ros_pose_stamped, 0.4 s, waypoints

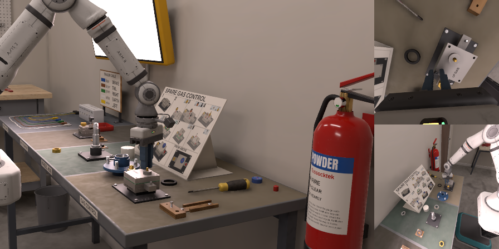R 530 -149 76, 0 0 -100, -88 -47 0, 15. Camera -104 -1396 465, 52 83 -18, 85 -52 3
pose: {position: {x: 0.5302, y: -0.1487, z: 0.0756}, orientation: {x: -0.856, y: 0.517, z: 0.000, w: 0.002}}
gripper: {position: 0.0149}

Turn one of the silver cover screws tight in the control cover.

pose: {position: {x: 0.5303, y: -0.1490, z: 0.0751}, orientation: {x: -0.881, y: 0.473, z: 0.000, w: 0.002}}
gripper: {position: 0.0000}
